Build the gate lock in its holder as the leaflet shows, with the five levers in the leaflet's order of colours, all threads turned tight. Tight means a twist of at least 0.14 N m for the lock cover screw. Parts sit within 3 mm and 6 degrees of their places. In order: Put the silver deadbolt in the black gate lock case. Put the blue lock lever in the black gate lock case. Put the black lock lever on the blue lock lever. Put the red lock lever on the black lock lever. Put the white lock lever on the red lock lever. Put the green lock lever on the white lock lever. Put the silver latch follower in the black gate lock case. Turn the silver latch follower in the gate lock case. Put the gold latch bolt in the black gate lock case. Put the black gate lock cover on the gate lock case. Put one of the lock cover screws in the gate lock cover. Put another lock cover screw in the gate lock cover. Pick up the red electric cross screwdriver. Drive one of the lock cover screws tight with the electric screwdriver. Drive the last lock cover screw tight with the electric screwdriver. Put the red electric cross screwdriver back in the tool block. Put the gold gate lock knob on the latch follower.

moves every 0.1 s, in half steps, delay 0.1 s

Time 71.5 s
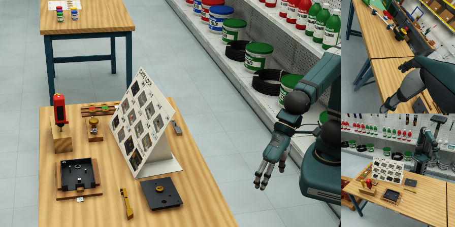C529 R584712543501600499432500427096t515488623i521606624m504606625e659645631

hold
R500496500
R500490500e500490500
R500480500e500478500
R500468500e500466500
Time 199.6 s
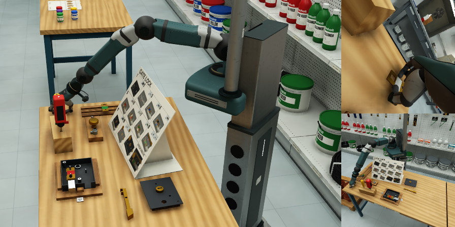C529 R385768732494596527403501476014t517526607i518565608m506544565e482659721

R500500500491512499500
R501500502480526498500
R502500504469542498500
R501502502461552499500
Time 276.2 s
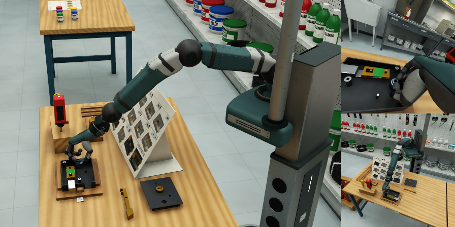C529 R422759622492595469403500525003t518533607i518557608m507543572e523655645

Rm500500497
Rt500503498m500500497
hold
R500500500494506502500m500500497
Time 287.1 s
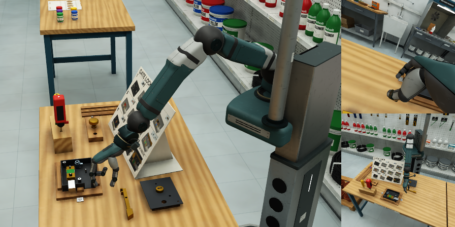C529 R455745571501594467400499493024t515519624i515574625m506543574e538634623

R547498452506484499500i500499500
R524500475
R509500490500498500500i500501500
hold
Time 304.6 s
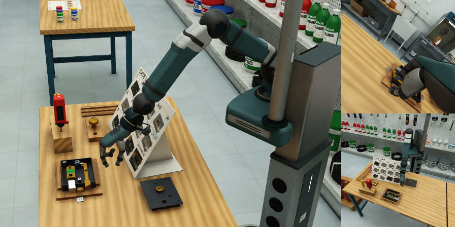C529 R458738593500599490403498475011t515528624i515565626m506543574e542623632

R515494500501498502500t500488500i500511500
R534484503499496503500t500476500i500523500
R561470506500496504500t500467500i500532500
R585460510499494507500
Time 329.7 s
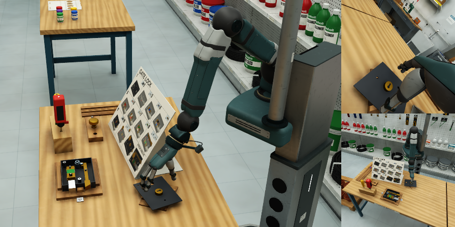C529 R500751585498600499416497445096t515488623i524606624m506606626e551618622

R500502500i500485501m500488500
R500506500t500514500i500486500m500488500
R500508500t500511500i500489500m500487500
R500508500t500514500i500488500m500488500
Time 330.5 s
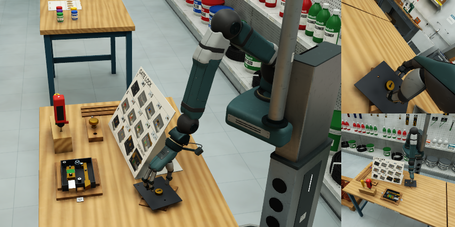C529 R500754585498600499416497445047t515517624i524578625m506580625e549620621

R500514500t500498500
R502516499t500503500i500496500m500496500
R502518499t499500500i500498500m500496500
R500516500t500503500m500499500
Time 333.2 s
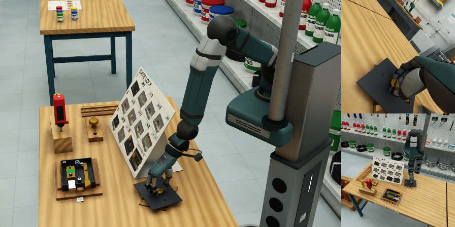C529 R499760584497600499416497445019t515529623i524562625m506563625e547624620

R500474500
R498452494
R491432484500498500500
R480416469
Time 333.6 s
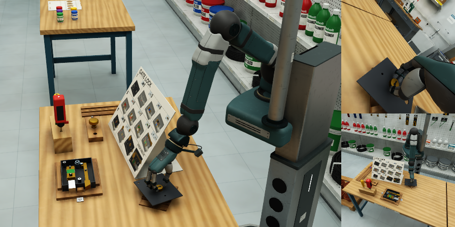C529 R499751583498600499417497445019t515529623i524562625m506563625e551618622

R470406456500496500500
R461400449500496500500
R441414460
R413446480501504502500
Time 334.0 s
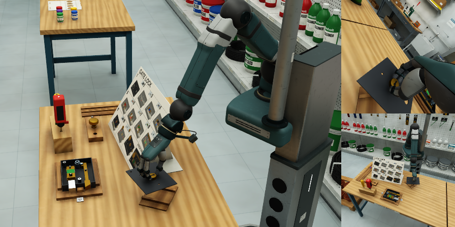C529 R492734575498600499418498443019t515529623i524563625m506563625e557612624

R393482504501510502500
R387512526501512502500
R391526545502514504500
R393532554502514504500
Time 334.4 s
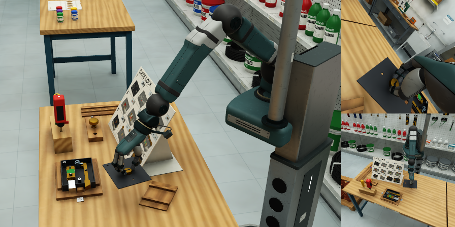C529 R470732576497600500414498449019t515529623i524563625m506563625e551616625

R394532558503514503500
R399532563503514501500
R400532567502514504500
R402532572502512504500
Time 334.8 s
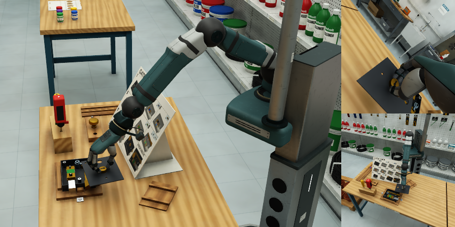C529 R448739588497600502409499458019t515529623i524563625m506563625e538629628

R407530572502512504500
R417526570501512502500
R436526558501510502500
R460526539
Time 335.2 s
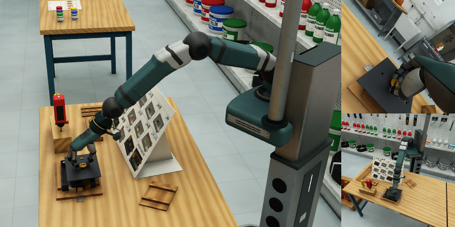C529 R429746602497600504406498466019t515529623i524563625m506563625e529643634

R481524521501502502500
R493516509
R500508504
R501500502
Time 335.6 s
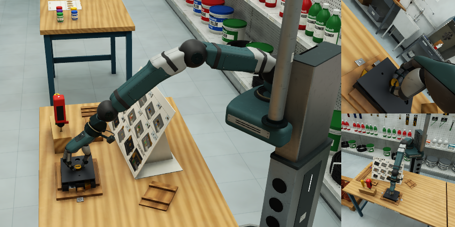C529 R426751606496600504405498468019t515529623i524563625m506563625e526651636

hold
hold
R501500502499500503500
R501504502500500504500
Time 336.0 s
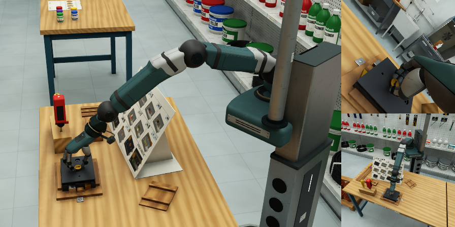C529 R426751606496600504405497468019t515529623i524563625m506563625e526652636

R501506502
R501504502
R501504502
R501504502
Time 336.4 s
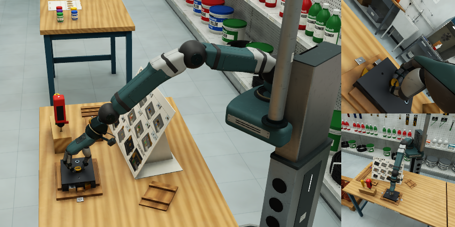C529 R425753606494600504406496468019t515529623i524563625m506563625e525652636

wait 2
R501500502t501517495i498490497m499491496
Rt500506499i499497499m500497499
Rt500499500i500501500m500501500
Rt500497500i500503500m500503500
Rt500495500i500505500m500505500
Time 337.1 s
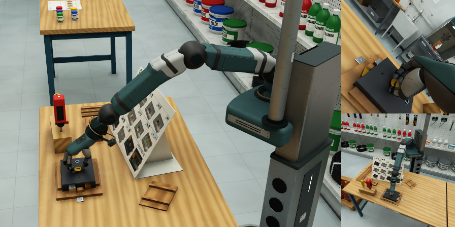C529 R425754606494600504406496468021t515528624i524564626m506564625e525653636

Rt500494500i500508500m500507500
Rt500494501i500506500
Rt500495501i500503500m500503500
Rt500496501
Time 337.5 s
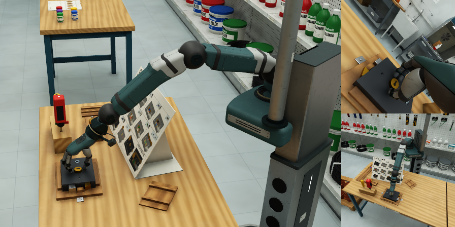C529 R425753606494600504406496468034t515522624i524571626m506571625e525653636

R502502499
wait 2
R501488502t500505500i500493500m500494500
R505472507t500503500i499498500m500499500
R519454524500504500500t501512498i499494499m500495499
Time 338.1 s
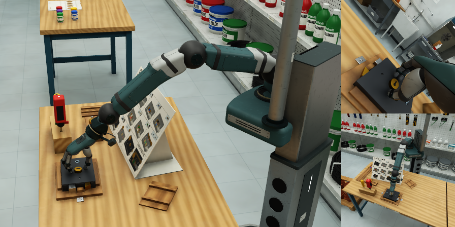C529 R426753606494600504406496467035t515521624i524570626m506570625e525652636

R537440547498508501500t502522494i498490497m500491496
R553434564497510499500t500504500i500495500m500495500
R563436571498512496500t499499502m500497501
R568438573498512496500t499495503i501500501m500499502
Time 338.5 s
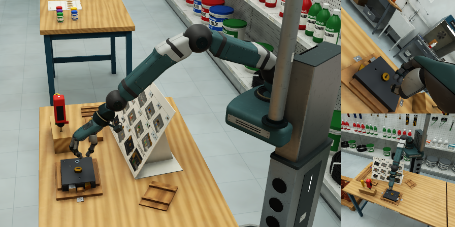C529 R433741615494600503404495472009t516537621i523561624m506562623e530636640

R570436572498514496500t500500501m500498501
R572436572497514497500t501507498i500496499m500496499
R575436568498514496500t502517494i499491497m500492496
R577436567499512498500t500505499i500499500m500498499
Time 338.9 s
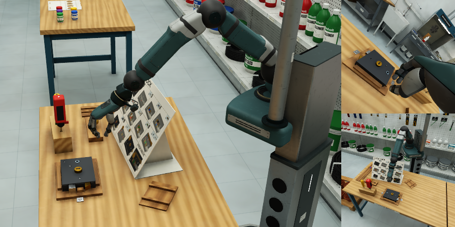C529 R448728630496600502402496482012t515533624i524560625m506561625e542617648

R576436565499512498500t500508498i499497499m500496499
R573438560498514496500t501511496i499496498m499495498
R568444552498512496500t499492503i501503502m500504502
R551458537498508496500i501505502
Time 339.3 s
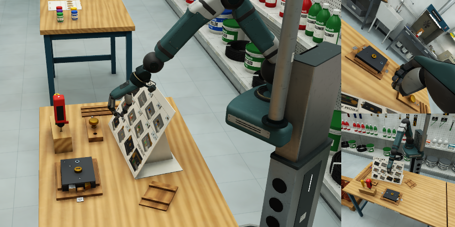C529 R465713644497600500400497492000t516546620i523555623m506554622e562600655

R532474523499506498500m501506503
R514488512
Rt500498500
hold
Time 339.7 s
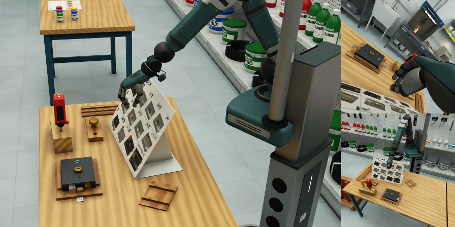C529 R471708648497600500400497496011t515534625i524560625m507560625e567597656

hold
hold
B507500499
B518500497
B531500495
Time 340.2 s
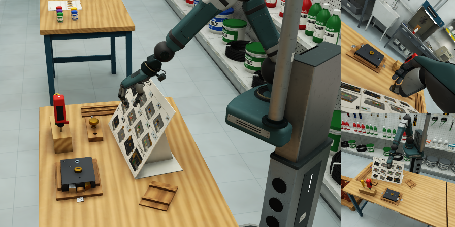C529 R471708648497600500400497496012t515533624i524560625m507560625e566597656

B542500493
B552500492
B560499491
B564499490
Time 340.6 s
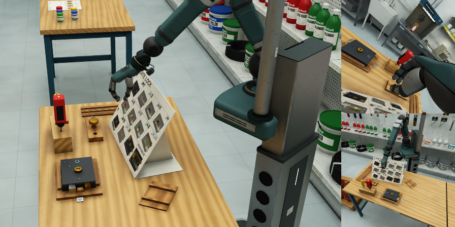C529 R457708665497600500400497498012t515533624i524560625m507560625e550597674

B565499491
B564500492
B561500492
B554500491
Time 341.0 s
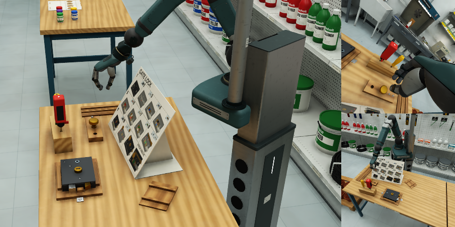C529 R440708686498600500400498500012t515533624i524560625m507560625e535597690

B545500492
B534500494
B522500496
hold
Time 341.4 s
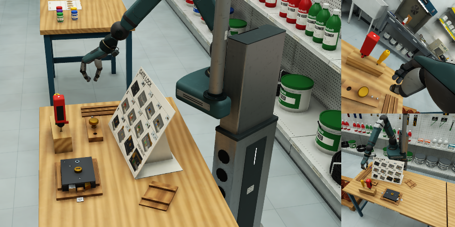C529 R426708704498600500400498502012t515533624i524560625m507560625e522597705

hold
R504498498
hold
hold
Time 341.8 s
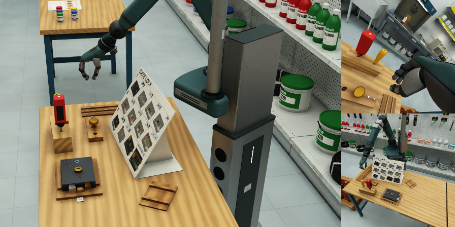C529 R425708706498600500400497503012t515533624i524560625m507560625e521597707

hold
hold
R500516500
R500536500
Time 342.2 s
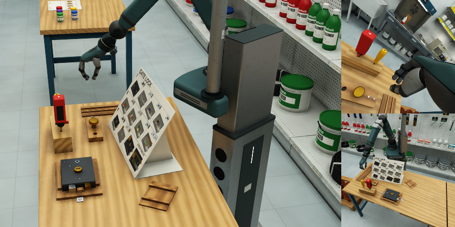C529 R425708706498600500400498502012t515533624i524560625m507560625e521597707

R502568499
R502592499
R502606499
R502604499
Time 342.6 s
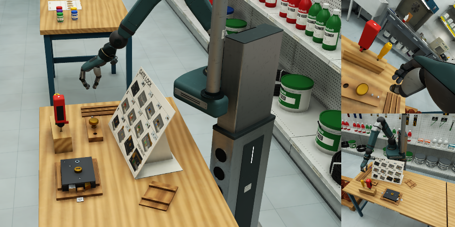C529 R425721706498600500400498502012t515533624i524560625m507560625e512602707

R502580499
R502550499
R502522499
hold
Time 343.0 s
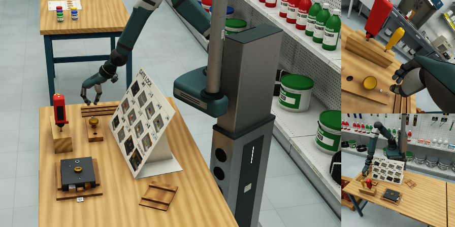C529 R425739706498600500400498502012t515533624i524560625m507560625e501611708

hold
R500512500
R501528502
R499550503
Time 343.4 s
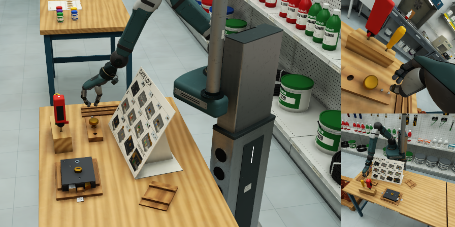C529 R426741706498600500400498502012t515533624i524560625m507560625e500612708

R499564503
R501568502
R501560502
R500540500
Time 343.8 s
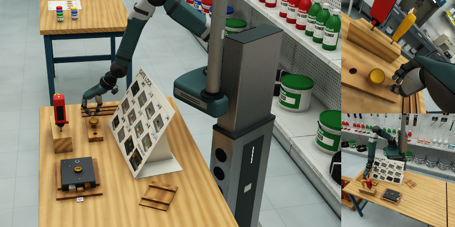C529 R425753706498600500400498502012t515533624i524560625m507560625e492621708

R500522500
R500508500
hold
hold
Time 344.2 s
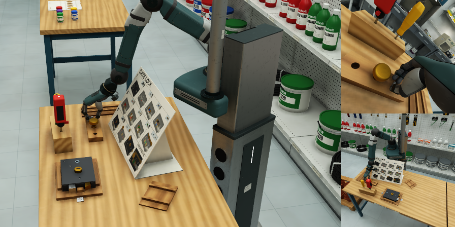C529 R425759706498600500400498502012t515533624i524560625m507560625e489625708

hold
R501500502
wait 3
Rt500505500i500495500m500494500
hold
Rt500505500i500495500m500494500
Rt500505500i500494500m500494500
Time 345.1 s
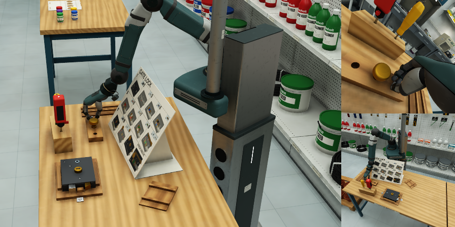C529 R425759706498600500400498503004t515537624i524557626m507556626e489625708

Rt499500500
Rt500502499i500499499m500499499
Ri499500499
hold
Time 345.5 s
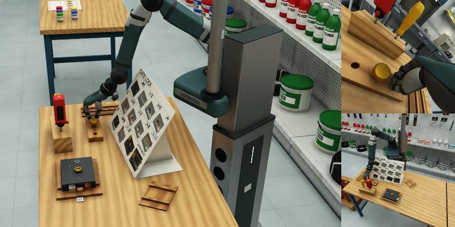C529 R425759706498600500400498503002t515537625i524555625m507553625e489625708

hold
hold
R500496500
R500492500
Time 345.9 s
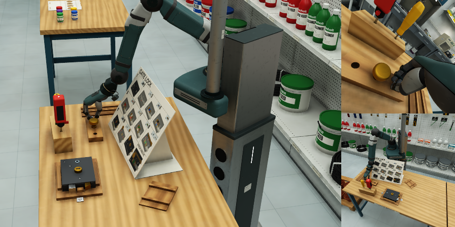C529 R425759706498600500400498503002t515537624i524555626m507554625e489625708

R500492500
hold
hold
hold
R500494500
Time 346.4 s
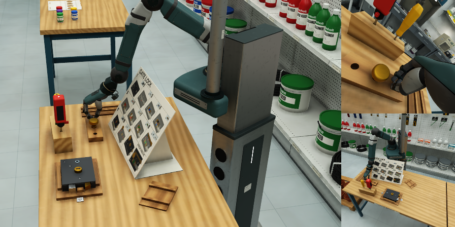C529 R425757706498600500400498503002t515537624i524555626m507554625e490624708

R500486500
R500478500
R503472501
R503472501
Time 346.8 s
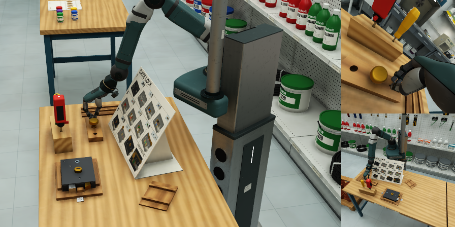C529 R425754706498600500400498502002t515537624i524555626m507554625e491622708

R500478500
R498488501
R500496500
hold
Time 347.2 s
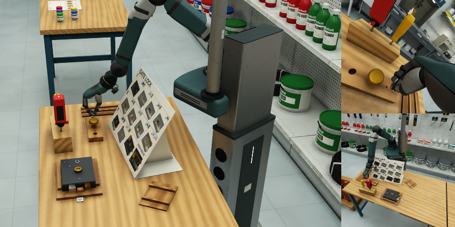C529 R425750706498600500400498503002t515537624i524555626m507554625e494619708

hold
R497484493
R494464485500498500500
R489434470500494500500
R485408459500490500500
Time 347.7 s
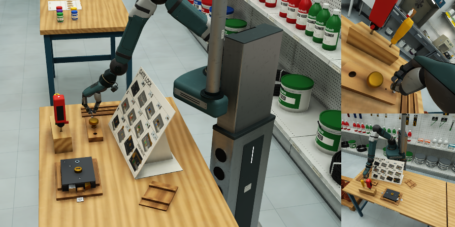C529 R425747705498600500400498502002t515537624i524555626m507554625e496616707

R483392451500488500500
R484388446500488500500
R481386441499488498500
R482390434499488498500
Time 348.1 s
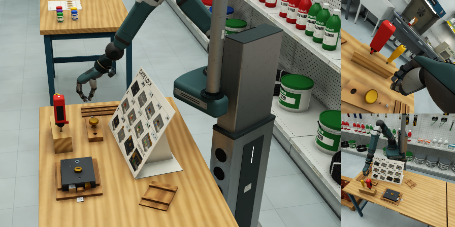C529 R421725695497600500400497494002t515537624i524555626m507554625e508606703

R481404419500484500500
R481418404500480500500
R483440388500478500500
R486460380500478500500
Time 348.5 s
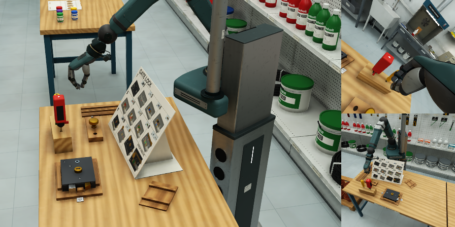C529 R417704679498600501402498482002t515537624i524555626m507554625e516600699

R491480371500476500500
R495494367500476500500
R504510368498478501500
R510522370498478501500
